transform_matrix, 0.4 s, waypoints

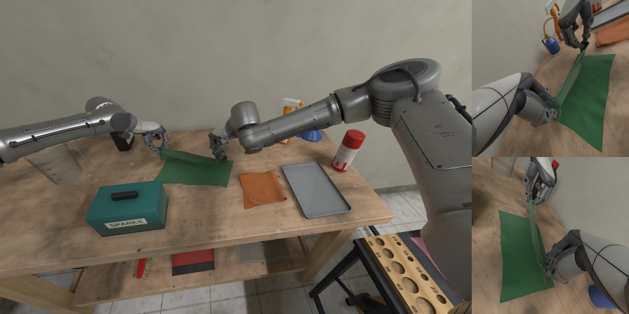R 688 -27 253, 1 0 -100, 80 60 0, 0, tips 18 45 133, 25 60 135, 7 59 134, -11 47 61. L 741 204 260, 0 0 -100, -62 79 0, 0, tips 18 -45 133, 25 -59 135, 7 -57 134, -11 -47 60. Base. Head -8 42. Camera 140 -11 739, 73 -10 -67, -14 -99 0
right matrix: -0.595 0.804 0.006 0.688 0.804 0.595 -0.002 -0.027 -0.005 0.003 -1.000 0.253; gripper: 0.000; thumb: 0.018 0.045 0.133; index: 0.025 0.060 0.135; middle: 0.007 0.059 0.134; ring: -0.011 0.047 0.061
left matrix: -0.788 -0.616 0.003 0.741 -0.616 0.788 0.001 0.204 -0.003 -0.001 -1.000 0.260; gripper: 0.000; thumb: 0.018 -0.045 0.133; index: 0.025 -0.059 0.135; middle: 0.007 -0.057 0.134; ring: -0.011 -0.047 0.060
base: 0.000 0.000 0.000
head: -0.138 0.734

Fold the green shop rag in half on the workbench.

right matrix: -0.583 0.812 0.005 0.666 0.812 0.583 -0.003 -0.022 -0.005 0.002 -1.000 0.234; thumb: 0.018 0.048 0.132; index: 0.025 0.058 0.134; middle: 0.007 0.057 0.133
left matrix: -0.812 -0.584 0.001 0.719 -0.584 0.812 0.000 0.209 -0.001 -0.001 -1.000 0.238; thumb: 0.019 -0.058 0.128; index: 0.024 -0.052 0.132; middle: 0.007 -0.051 0.131; ring: -0.012 -0.046 0.060
